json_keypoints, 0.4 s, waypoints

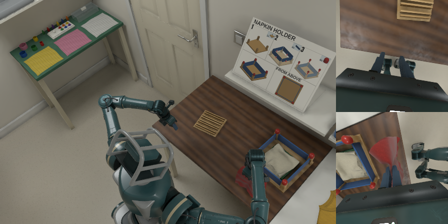R 432 -306 939, 0 0 -100, -100 7 0, 5. L 393 231 904, 21 -13 -97, 1 -99 13, 40. Base. Camera -182 -658 2369, 33 53 -78, 73 -67 -14
{"right": {"points": [431.7, -306.6, 1058.9, 444.3, -306.9, 938.9, 419.4, -305.3, 938.9]}, "left": {"points": [367.7, 246.2, 1019.7, 393.5, 201.1, 907.5, 393.1, 260.3, 899.5]}, "base": [0.0, 0.0, 0.000]}

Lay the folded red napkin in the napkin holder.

{"right": {"points": [434.1, -306.6, 1057.6, 447.0, -306.9, 937.6, 420.7, -305.2, 937.6]}, "left": {"points": [370.0, 246.3, 1018.6, 395.4, 201.1, 906.3, 395.1, 260.3, 898.3]}, "base": [88.5, -1.2, 0.000]}
